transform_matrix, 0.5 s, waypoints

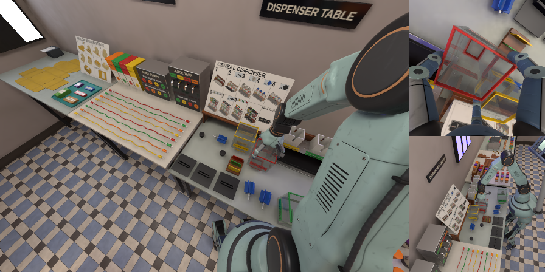R 368 -121 121, -1 -1 -100, 53 85 -1, 123, tips 0 -70 147, 60 34 147, -61 34 147. Base. Camera 45 205 721, 58 -4 -81, -7 -100 0
matrix: -0.850 0.526 -0.005 0.368 0.526 0.850 -0.007 -0.121 0.001 -0.008 -1.000 0.121; gripper: 0.123; thumb: 0.000 -0.070 0.147; index: 0.060 0.034 0.147; middle: -0.061 0.034 0.147
base: 0.000 0.000 0.000

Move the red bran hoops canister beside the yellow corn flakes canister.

matrix: -0.850 0.527 -0.013 0.368 0.527 0.850 0.001 -0.121 0.012 -0.006 -1.000 0.123; gripper: 0.142; thumb: 0.000 -0.079 0.147; index: 0.069 0.040 0.147; middle: -0.069 0.039 0.147
